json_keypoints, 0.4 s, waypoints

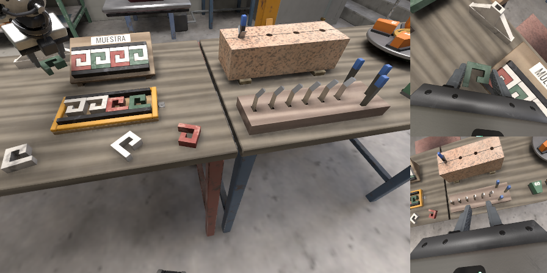R 471 -297 311, 55 15 -82, 26 -97 0, 33. L 610 479 99, 36 45 -82, 79 -62 0, 56. Base. Camera 117 6 379, 64 5 -76, 7 -100 0
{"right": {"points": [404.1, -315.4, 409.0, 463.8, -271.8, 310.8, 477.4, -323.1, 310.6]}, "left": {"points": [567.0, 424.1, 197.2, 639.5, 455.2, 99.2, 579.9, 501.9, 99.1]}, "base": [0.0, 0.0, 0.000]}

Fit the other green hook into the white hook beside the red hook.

{"left": {"points": [539.5, 341.4, 200.0, 587.0, 401.4, 102.0, 522.8, 415.8, 101.8]}}
